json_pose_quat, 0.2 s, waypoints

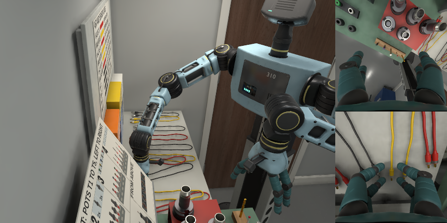R 547 -174 857, -1 1 -100, 54 84 0, 24, tips 19 -21 131, 19 20 131, -19 20 131, -19 -20 131. L 472 271 1175, 0 0 -100, 0 -100 0, 112, tips 19 66 131, 19 -66 131, -19 -66 131, -19 66 131. Base. Camera 952 484 1646, -54 -68 -49, -80 60 5
{"right": {"position": [0.547, -0.174, 0.857], "rotation": [0.008, -0.280, -0.960, -0.001], "gripper": 0.024, "thumb": [0.019, -0.021, 0.131], "index": [0.019, 0.020, 0.131], "middle": [-0.019, 0.020, 0.131], "ring": [-0.019, -0.020, 0.131]}, "left": {"position": [0.472, 0.271, 1.175], "rotation": [0.001, 1.000, 0.000, -0.001], "gripper": 0.112, "thumb": [0.019, 0.066, 0.131], "index": [0.019, -0.066, 0.131], "middle": [-0.019, -0.066, 0.131], "ring": [-0.019, 0.066, 0.131]}, "base": [0.000, 0.000, 0.000]}

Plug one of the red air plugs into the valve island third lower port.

{"right": {"position": [0.548, -0.172, 0.836], "gripper": 0.025}}
